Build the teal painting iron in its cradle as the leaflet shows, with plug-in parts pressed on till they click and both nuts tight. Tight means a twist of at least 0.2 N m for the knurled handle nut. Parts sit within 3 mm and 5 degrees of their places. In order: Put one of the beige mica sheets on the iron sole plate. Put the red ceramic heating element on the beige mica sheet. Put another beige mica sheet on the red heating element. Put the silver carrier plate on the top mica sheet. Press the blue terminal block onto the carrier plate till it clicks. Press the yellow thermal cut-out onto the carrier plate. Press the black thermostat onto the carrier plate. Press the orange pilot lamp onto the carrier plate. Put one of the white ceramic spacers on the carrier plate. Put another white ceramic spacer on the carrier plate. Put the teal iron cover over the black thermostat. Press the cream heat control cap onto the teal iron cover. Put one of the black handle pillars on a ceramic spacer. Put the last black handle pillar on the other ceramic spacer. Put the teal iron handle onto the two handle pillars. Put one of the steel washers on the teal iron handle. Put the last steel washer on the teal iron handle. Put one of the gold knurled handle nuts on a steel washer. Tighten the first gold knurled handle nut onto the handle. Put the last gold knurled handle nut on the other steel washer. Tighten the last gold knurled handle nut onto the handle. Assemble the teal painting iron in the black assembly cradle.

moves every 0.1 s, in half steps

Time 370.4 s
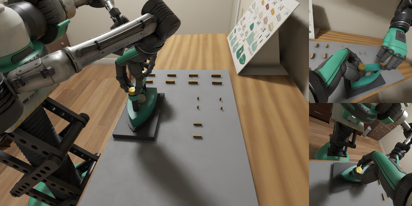C537 R477575371499600499425500566016t515531623i524563625m506561624r490540564l479539558e435532306 L482576397487557419401501517009t517471624i516439624m507455563r490457556l478458551e428534515

Ri497484494m499486494r500500497l501500497
Rt504531486m500486494r500500497
Rr500500497l500500498
Rr500500497l500500498
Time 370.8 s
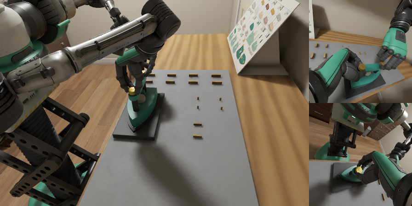C537 R477575371499600499425500566015t515532623i523563625m505561624r490540561l479539555e435532306 L482576397487557419401501517009t517471624i516439624m507455563r490457556l478458551e428534515

R500500502498504500500
R500500500498518500500r500501497l500501498
R502500500500534500500
R502500500500546500500
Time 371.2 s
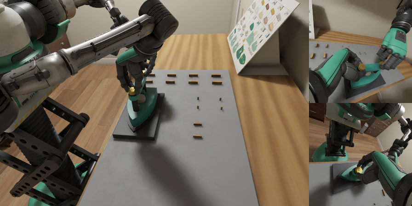C537 R477575371498600498434500575015t513532623i523562624m506561624r490540557l479540552e433532304 L482576397487557419401501517009t517471624i516439624m507455563r490457556l478458551e428534515

R502500500500554498500t506531486r500501499l500501499e472492460
R502500500500570498500
R502500500500588498500
R502500500500596498500t509531487r499501499l500501499e440482440
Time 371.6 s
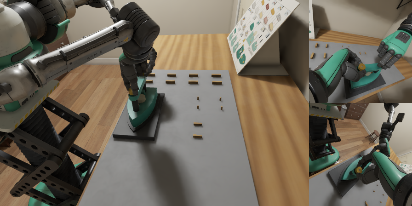C537 R476575371499600498477502597014t511532623i523562624m506562624r490541557l478541552e425531293 L482576397487557419401501517009t517471623i516438624m507455563r490457556l478458551e428534515

R504500499500598498500
R503502497500598498500
R503502497500598498500e454462470
R503502497500596500500
